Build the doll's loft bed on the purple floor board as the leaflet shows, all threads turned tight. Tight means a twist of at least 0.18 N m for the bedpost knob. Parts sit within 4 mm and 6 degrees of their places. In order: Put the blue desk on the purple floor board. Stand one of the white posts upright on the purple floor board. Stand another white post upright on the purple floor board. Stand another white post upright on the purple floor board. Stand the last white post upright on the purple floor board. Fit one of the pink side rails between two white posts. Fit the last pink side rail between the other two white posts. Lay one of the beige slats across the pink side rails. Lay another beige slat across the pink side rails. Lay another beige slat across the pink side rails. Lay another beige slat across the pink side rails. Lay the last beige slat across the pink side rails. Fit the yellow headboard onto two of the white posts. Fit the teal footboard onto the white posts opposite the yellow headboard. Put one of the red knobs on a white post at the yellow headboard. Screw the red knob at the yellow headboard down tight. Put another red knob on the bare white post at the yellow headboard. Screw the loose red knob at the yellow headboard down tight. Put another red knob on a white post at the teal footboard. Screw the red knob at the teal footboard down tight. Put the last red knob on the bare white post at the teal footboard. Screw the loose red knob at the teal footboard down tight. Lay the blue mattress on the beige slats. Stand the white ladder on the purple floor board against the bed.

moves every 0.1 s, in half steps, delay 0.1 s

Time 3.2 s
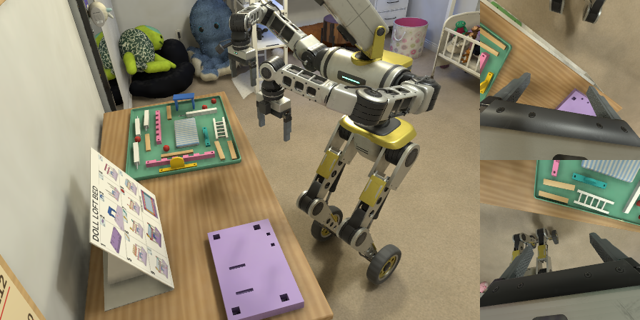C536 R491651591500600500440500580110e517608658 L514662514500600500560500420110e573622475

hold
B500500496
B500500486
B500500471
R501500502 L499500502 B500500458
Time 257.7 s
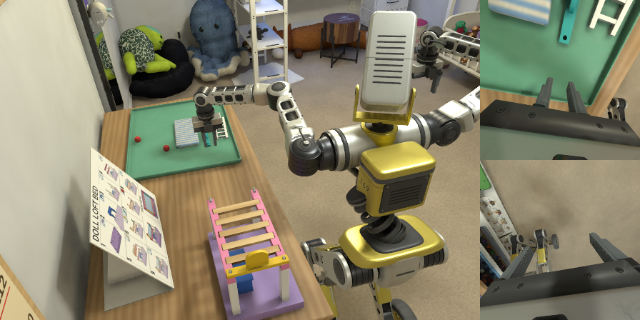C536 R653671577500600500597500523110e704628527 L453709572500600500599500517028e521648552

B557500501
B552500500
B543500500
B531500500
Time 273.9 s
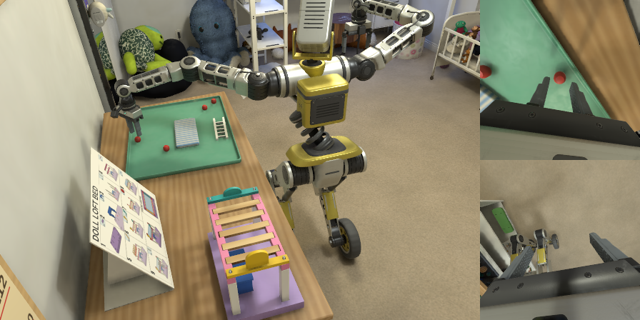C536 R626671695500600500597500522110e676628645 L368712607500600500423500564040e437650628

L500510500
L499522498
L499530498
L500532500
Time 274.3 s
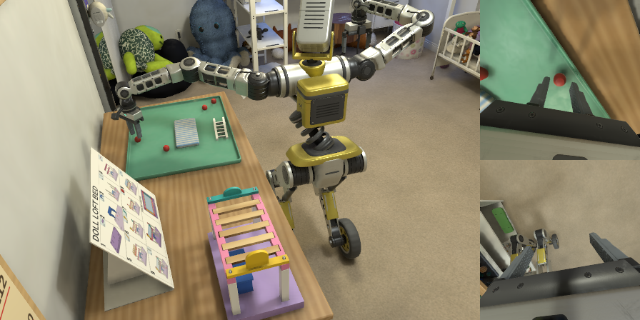C536 R626671695500600500597500522110e676628645 L368715606500600500423500564040e437651628

L500528500
L502518499
L502508499
L500502500
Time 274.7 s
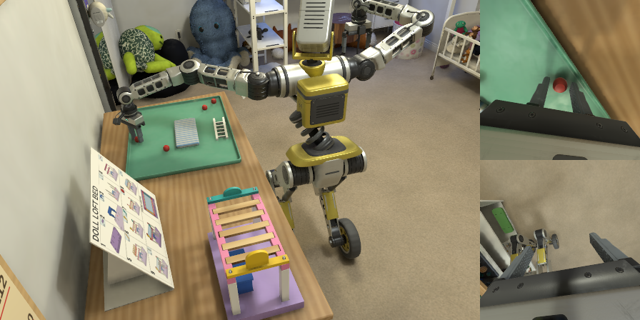C536 R626671695500600500597500522110e676628645 L368720607500600500423500564040e436654628

hold
hold
L500500500500500500460
hold
hold
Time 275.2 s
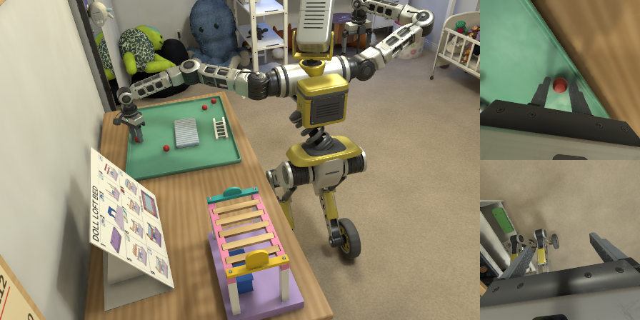C536 R626671695500600500597500522110e676628645 L368720607500600500423500564026e436654628

hold
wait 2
L500478500
L501456498500496500500
L513444488500482500500
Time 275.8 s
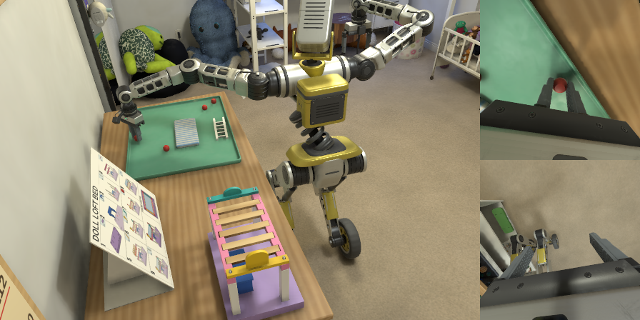C536 R626671695500600500597500522110e676628645 L368717606500600500423500563025e436653628

L526442474500466500500
L540448459500448500500
L551458447500434500500
L556464444499430498500
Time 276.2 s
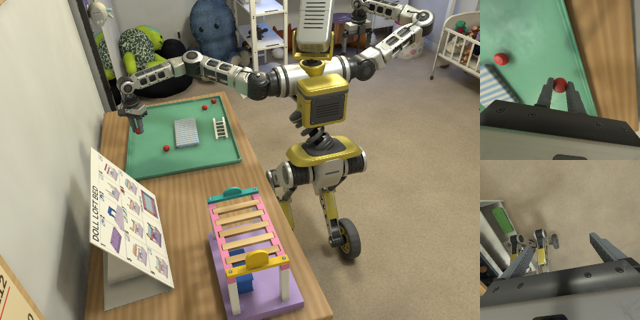C536 R626671695500600500597500522110e676628645 L375705599499600500407499536025e439646631

L556466444499428498500
L554466444499428498500
L554466442499428498500
L554464442500428500500
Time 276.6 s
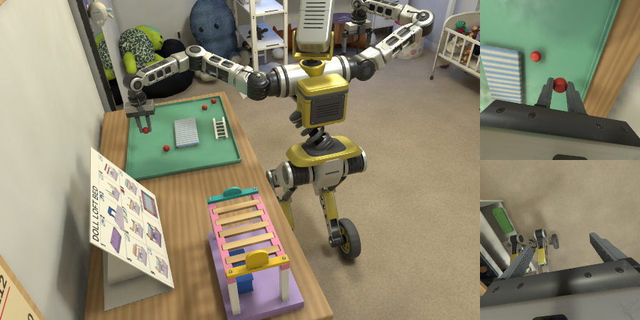C536 R626671695500600500597500522110e676628645 L387697587500600500402500482025e442641634

L556464444500428500500
L556466444499428498500
L554466442499428498500
L554466442500428500500
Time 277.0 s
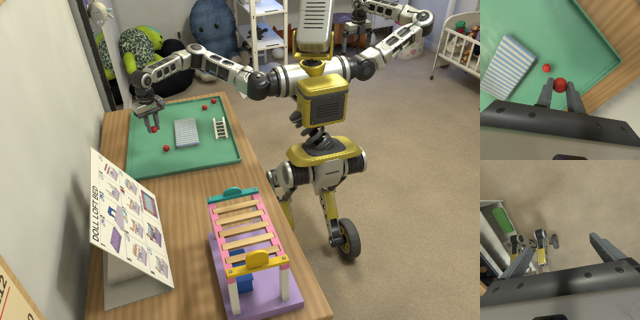C536 R626671695500600500597500522110e676628645 L400689574500600500426500432025e442639633

L556464444500428500500
L556464444501428498500
L554466444501430498500e488490468
L554466442500430500500e492480465
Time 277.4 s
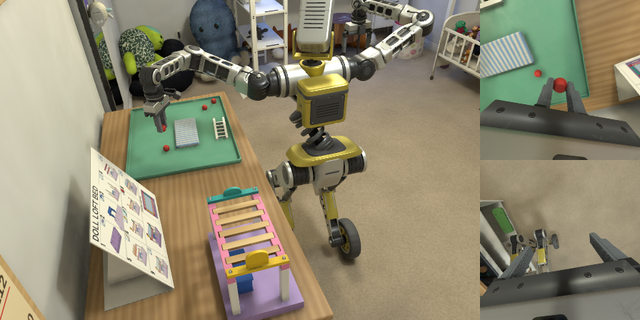C536 R626671695500600500597500522110e676628645 L412681562500600500473500404025e440639628

L554464442500428500500e495472462
L554464444499428498500e498470459
L554466444499428498500e500468458
L554466442500428500500e503466455
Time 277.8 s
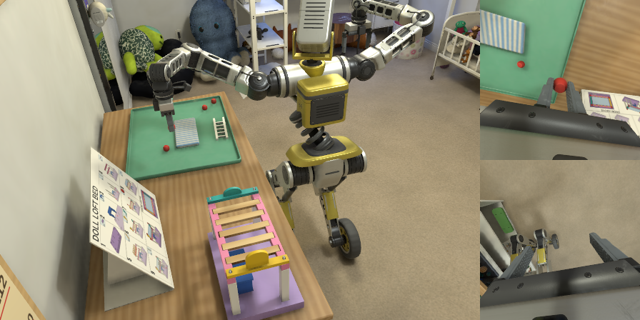C536 R626671695500600500597500522110e676628645 L424673549500600500528500404025e439633620

L556464442500428500500e504466451
L556464444499428498500e506468450
L554466444499430498500e501480448
L547470449498436499500e497496447
